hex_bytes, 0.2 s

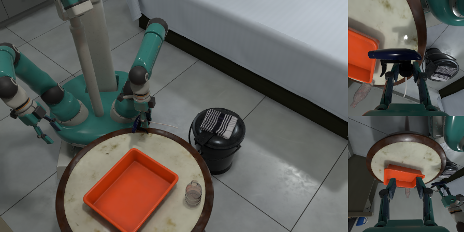R -437 957 734, 45 88 -13, 28 0 96, 50. L -113 1071 889, 8 99 -12, 26 10 96, 32. Camera 1682, 0 76 65, 100 0 0

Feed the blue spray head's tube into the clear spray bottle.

8008008008008008007B86ED6E866B8C294D6EAFFF
